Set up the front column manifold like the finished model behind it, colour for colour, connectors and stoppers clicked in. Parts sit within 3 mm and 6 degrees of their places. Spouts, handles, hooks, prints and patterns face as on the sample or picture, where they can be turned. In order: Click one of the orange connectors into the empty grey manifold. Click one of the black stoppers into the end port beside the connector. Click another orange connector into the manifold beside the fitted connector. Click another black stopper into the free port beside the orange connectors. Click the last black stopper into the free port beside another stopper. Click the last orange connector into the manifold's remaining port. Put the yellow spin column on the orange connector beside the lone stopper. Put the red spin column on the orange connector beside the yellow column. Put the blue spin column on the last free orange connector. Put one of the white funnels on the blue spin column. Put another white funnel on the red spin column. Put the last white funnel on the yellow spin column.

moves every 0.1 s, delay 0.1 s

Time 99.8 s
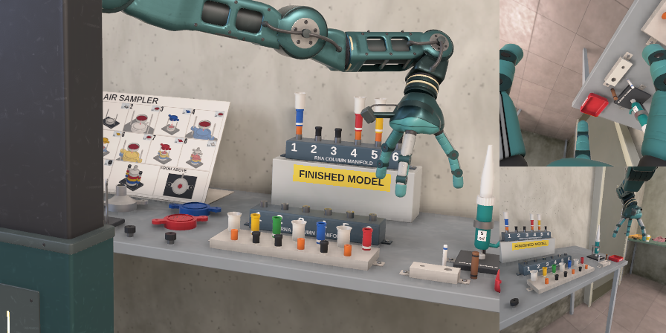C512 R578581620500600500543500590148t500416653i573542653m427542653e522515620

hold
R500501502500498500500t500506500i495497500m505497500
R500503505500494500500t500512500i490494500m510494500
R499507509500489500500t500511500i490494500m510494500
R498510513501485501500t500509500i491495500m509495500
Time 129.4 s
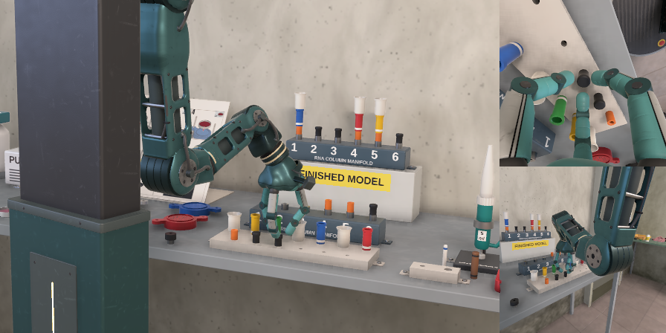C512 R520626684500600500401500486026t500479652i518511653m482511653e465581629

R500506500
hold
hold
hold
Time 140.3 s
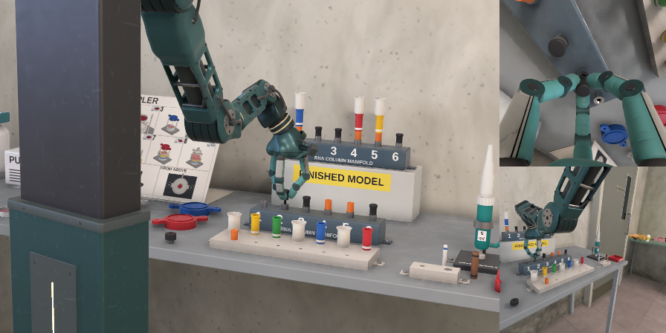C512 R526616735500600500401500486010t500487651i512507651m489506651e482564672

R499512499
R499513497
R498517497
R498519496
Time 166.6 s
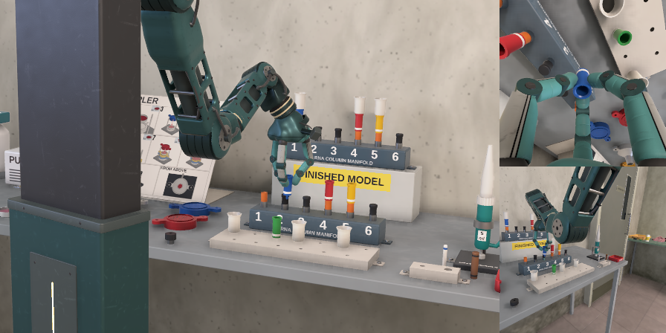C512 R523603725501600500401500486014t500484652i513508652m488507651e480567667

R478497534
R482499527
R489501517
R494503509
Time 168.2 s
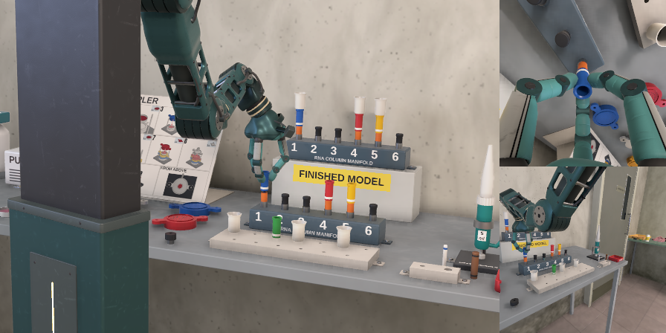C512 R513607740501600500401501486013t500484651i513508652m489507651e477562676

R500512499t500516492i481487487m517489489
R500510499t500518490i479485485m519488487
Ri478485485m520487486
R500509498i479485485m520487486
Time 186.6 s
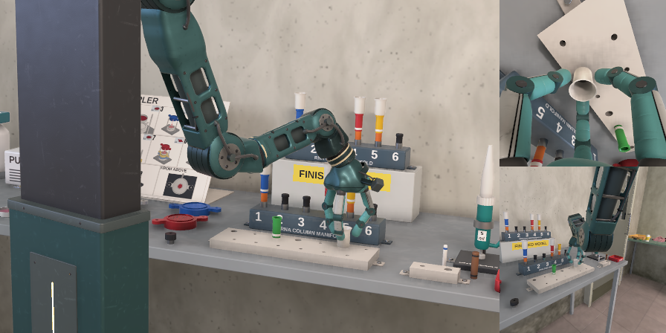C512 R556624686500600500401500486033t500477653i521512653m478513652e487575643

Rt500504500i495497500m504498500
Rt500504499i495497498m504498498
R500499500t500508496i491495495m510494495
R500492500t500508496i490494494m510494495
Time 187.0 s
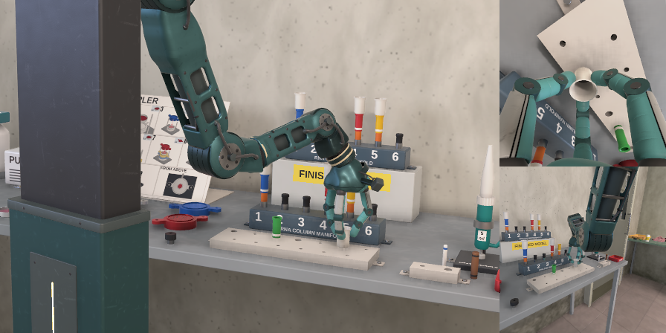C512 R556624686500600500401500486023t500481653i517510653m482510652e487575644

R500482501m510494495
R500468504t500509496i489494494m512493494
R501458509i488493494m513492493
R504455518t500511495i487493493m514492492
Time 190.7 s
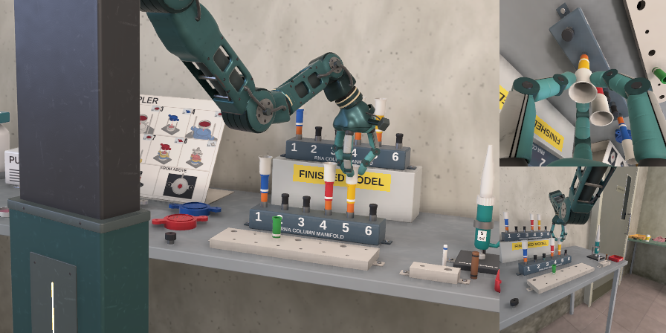C512 R563597720502600503401502487023t500481652i517510651m482510651e502557669

R500500500t500499500i501501500m499501500
Rt500498500i502501500m498501500
Rt500489500i508505500m492505500
R500499500t500487501i510506501m490506501
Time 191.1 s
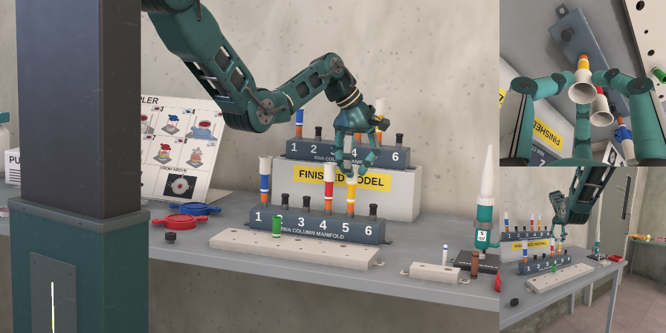C512 R563597719501600502401501486031t500477652i520512651m479512652e502557669

R500497500m493504501
R500495501
R500490501t500499500m499501500
R500483500
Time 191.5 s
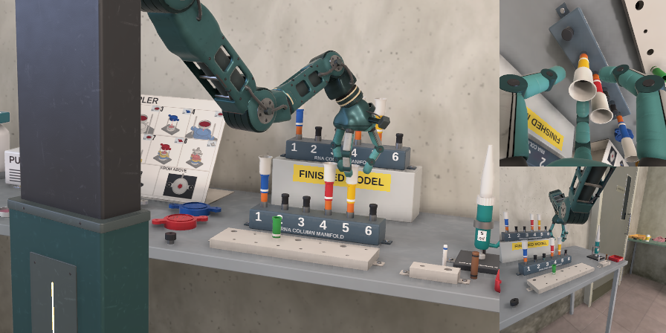C512 R563595720501600502401501486049t500467653i528516652m472516652e503556669

R500472499
R499462497
R497457493
R496459489
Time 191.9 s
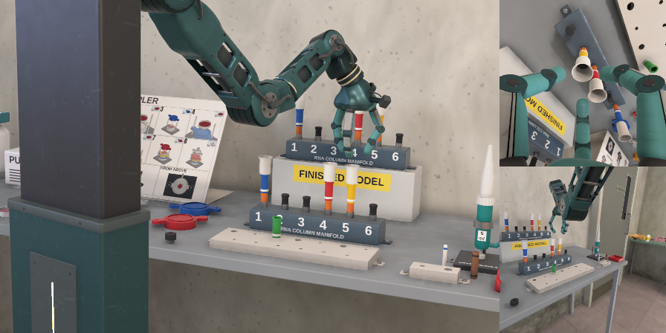C512 R563582719501600502401502486049t500467653i528516652m472516652e504554671

R495467488
R495475488
R496485491
R498491494
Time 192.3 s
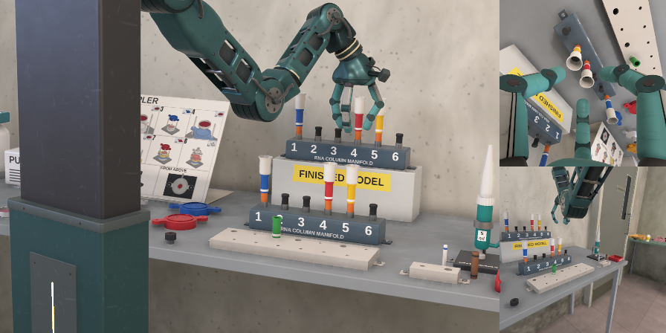C512 R561569714501600503401502486049t500467653i528516652m471516652e506551672

R499496497
hold
hold
hold
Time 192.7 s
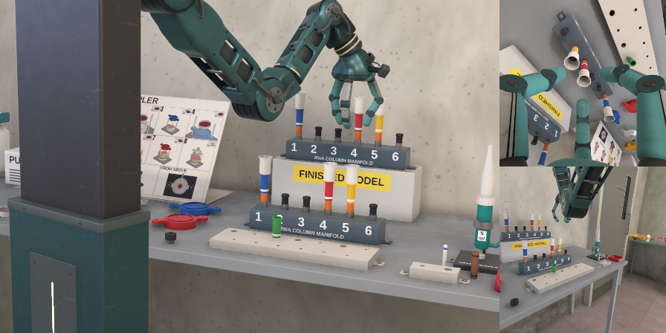C512 R560567713501600502401501486049t500467653i528516652m471516652e507551671

hold
hold
hold
hold
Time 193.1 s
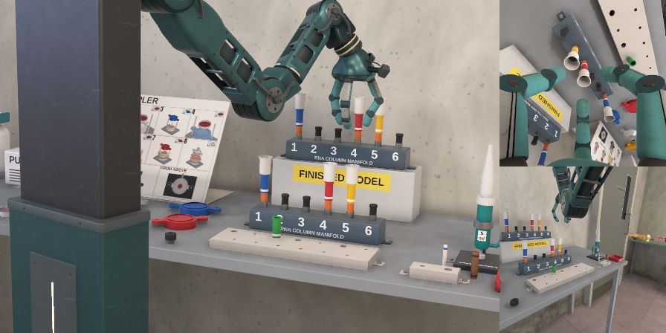C512 R560567713501600502401501486049t500467653i528516652m471516652e507551672

hold
hold
hold
hold
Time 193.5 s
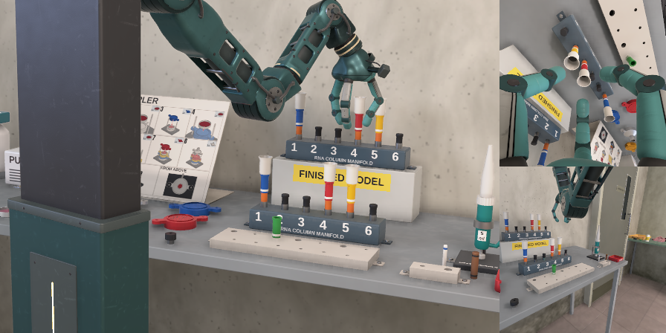C512 R560567713501600502401501486049t500467653i528516652m471516652e507551672

done
